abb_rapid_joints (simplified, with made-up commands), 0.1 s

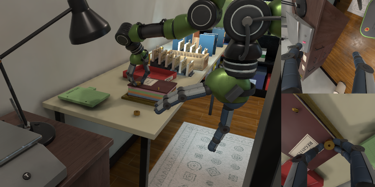R joints 25 6 73 -32 -101 -57, 388 -410 890, 1 0 -100, 85 53 1, 24, tips 0 -19 146, 12 21 147, -12 23 147. L joints -14 -49 136 1 -91 14, 233 219 1026, 59 -1 -81, -81 0 -59, 126, tips 0 75 145, 12 -74 147, -12 -74 147. Torso joints 838. Base. Camera 306 674 1286, 6 -92 -39, -100 -8 3
T_ROB_R: MoveAbsJ [24.9,5.7,72.7,-32.3,-100.7,-56.7], v10, fine, tool0;
T_ROB_R: g_MoveTo 24.3;
T_ROB_R: Set_thumb [0.0,-19.4,145.6];
T_ROB_R: Set_index [11.5,20.9,147.1];
T_ROB_R: Set_middle [-11.5,23.1,146.6];
T_ROB_L: MoveAbsJ [-14.4,-49.3,136.0,0.6,-90.6,14.1], v10, fine, tool0;
T_ROB_L: g_MoveTo 126.1;
T_ROB_L: Set_thumb [0.0,75.2,145.4];
T_ROB_L: Set_index [11.5,-74.1,146.5];
T_ROB_L: Set_middle [-11.5,-74.1,146.5];
Set_torso [837.8];
Set_base [0.0,0.0,0.0];

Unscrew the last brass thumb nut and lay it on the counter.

T_ROB_R: MoveAbsJ [28.1,10.0,67.4,-21.0,-111.4,-34.8], v500, fine, tool0;
T_ROB_R: g_MoveTo 13.2;
T_ROB_R: Set_thumb [0.0,-10.5,141.5];
T_ROB_R: Set_index [11.5,13.1,144.1];
T_ROB_R: Set_middle [-11.5,13.4,144.1];
T_ROB_L: MoveAbsJ [-14.5,-49.3,136.0,0.6,-90.6,14.2], v10, fine, tool0;
Set_base [-0.1,0.2,0.0];
